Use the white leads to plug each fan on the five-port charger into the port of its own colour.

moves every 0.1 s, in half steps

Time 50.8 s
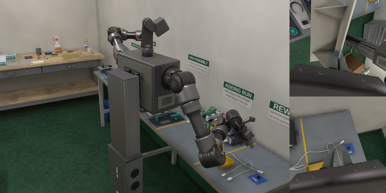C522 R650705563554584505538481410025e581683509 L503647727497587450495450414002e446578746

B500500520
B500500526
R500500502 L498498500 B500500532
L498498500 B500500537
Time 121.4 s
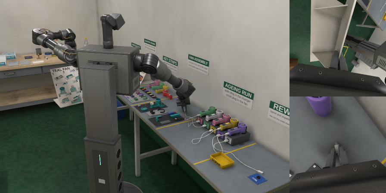C522 R589743759521594528598480491013e576662678 L369648752528587458548450428002e312579732

R501486499
R500462497501502501500
R496432490510510501500e533480468
R489408474520520503500
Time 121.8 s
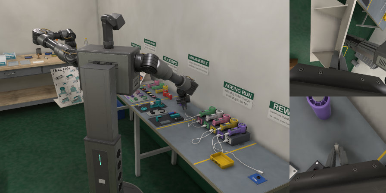C522 R588736758522593530597481487013e581657676 L370648752528586458548450428002e312579732

R485392462528528506500
R483386455532532507500
R482384450534536509500e541466425
R479390445535538510500e539458434
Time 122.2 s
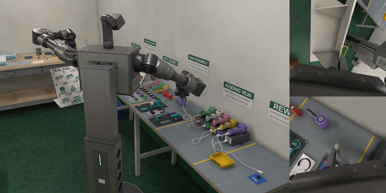C522 R584711749526585545592492461013e591651660 L369647752528587458548450428002e312579732

R475424426531540517500e533464428
R472464398525542526500
R485496380520534526500
R504514376513522518500
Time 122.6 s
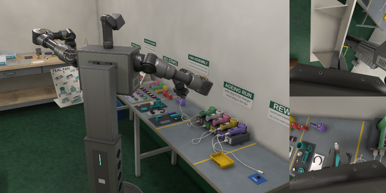C522 R580702729528580553577514438013e597643640 L369648752528586458548450428002e312579732

R515520378508516514500
R515518390507512513500
R515518395507510510500
R515516401507510510500
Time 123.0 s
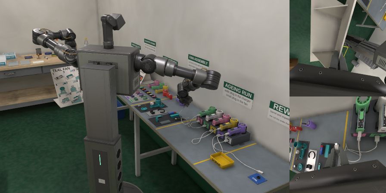C522 R583706703526580554568524431013e601622617 L370647752528587458548450428002e312579732

R518516401507510510500
R536516397510514507500
R559514394513516507500
R583508404516518504500
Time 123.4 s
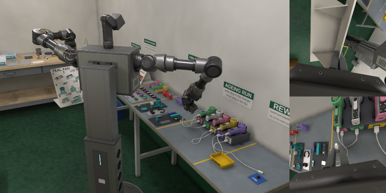C522 R590710681525579556560533427013e602603617 L369648752528586458548450428002e312579732

R599506421514518503500
R602518436510516510500
R595532445506512523500
R568550464500504537500
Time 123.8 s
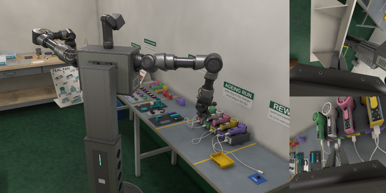C522 R611714666524576560548544424013e602599618 L369648752528586458548450428002e312579732

R543560478494496542500
R530548490494496534500
R524530499494498520500
R513514501497498508500
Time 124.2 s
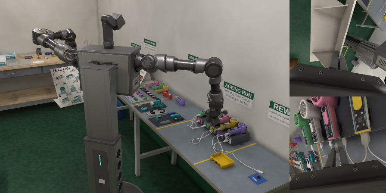C522 R619724663504582557538552423013e602606615 L370647752528587458548450428002e312579732

hold
hold
hold
hold
hold
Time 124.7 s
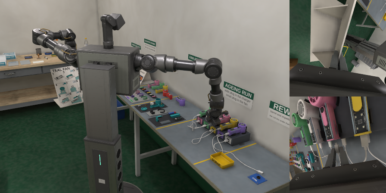C522 R619724663502582557538552423013e602606615 L369648752528587458548450428002e312579732

R501500501
R500498503
hold
hold
hold
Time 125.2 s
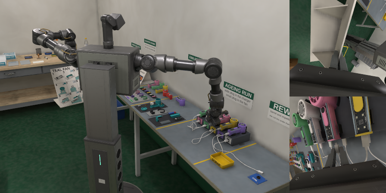C522 R619724664503582557538552423013e602606615 L369648752528587458548450428002e312579732

R504500501
R508500503
R508500503
R506500503
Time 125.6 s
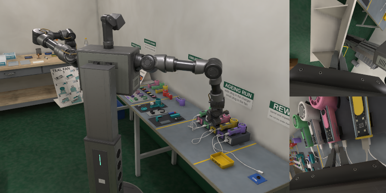C522 R621724664502582557538552423013e602607615 L369648752528587458548450428002e312579732

R506500503
R506500503
R508500503
R510500504
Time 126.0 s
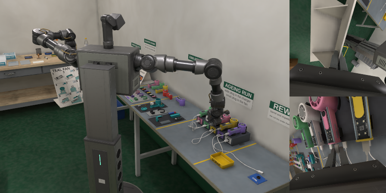C522 R621724665502582557538552424013e602607615 L369648752528587458548450428002e312579732

R513500507
R517500509
R521500510
R523500511
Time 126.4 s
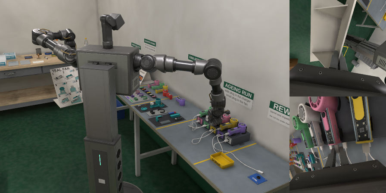C522 R622724665500583556538552423013e602608615 L369648752528586458548450428002e312579732

R523500511
hold
R521500510503504494500
hold
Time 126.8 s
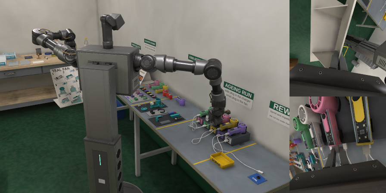C522 R623724665501582557538552423013e602608615 L369648752528586458548450428002e312579732

hold
R508500506
R501500501
R497500500
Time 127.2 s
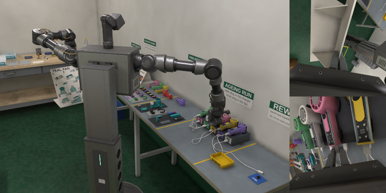C522 R623724666503582557538552423013e602607615 L369648752528587458548450428002e312579732

R493500496
hold
hold
hold
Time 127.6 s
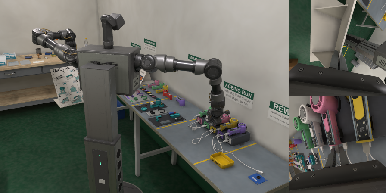C522 R622724665503582557538552423013e602607615 L369648752528587458548450428002e312579732

R497500500
R497500500499500501511
hold
hold
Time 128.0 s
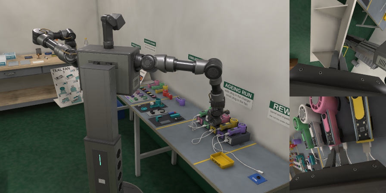C522 R622724665503582557537552423020e602607615 L370648752528587458548450428002e312579732

hold
R500496497
R497484489
R494474480500500494500
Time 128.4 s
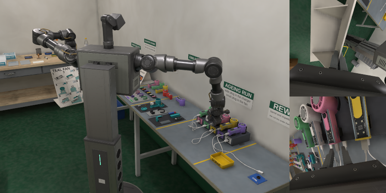C522 R621722663503582557538551423024e602605616 L370648752528587458548450428002e312579732

R497472486496506476500
R500472497489514458500
R504462504473518450500
R504452507458520454500
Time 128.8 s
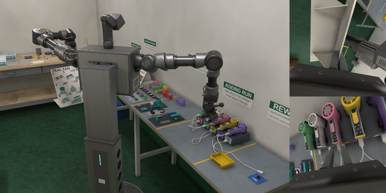C522 R621715663534584543541528413024e602596619 L369648752528587458548450428002e312579732

R503450509452516466500
R504452510456514473500e501470533
R507462507466510480500e504490530
R507476501479506487500e504506518
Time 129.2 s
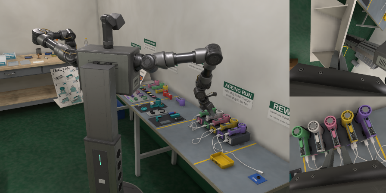C522 R622706665552584515536494407024e603589626 L369648752528587458548450428002e312579732

R506488500489504494500e501508501
Re500504497
hold
hold
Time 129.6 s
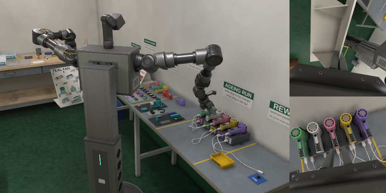C522 R622705665553584512535491407024e603590626 L369648752528587458548450428002e312579732

B499500499
B495500491
B487500477
R499500493 L501496496 B477501459
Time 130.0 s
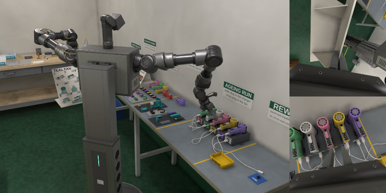C522 R622705654554584509530491405024e602590619 L373648753526586456545449426002e314579733

R500500489 B470501446
L502492489 B464502437
R499500494 B461502432
L500498500 B461503431
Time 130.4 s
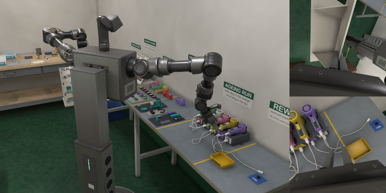C522 R615705603555584499511491401024e589590577 L390647748517587453530450419002e327579742

B464502437
B469502447
B476501459
L498500504 B484501474
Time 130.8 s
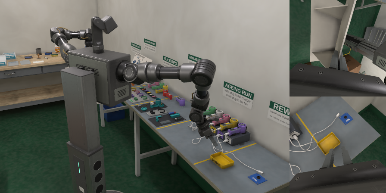C522 R602705566554584491496491400024e571590541 L402647743510587451517450415002e341578747

R504500506 B494500489
R503500508 L500502506 B506500491
R503500508 L501502507 B517500480
R503502503 B527500465
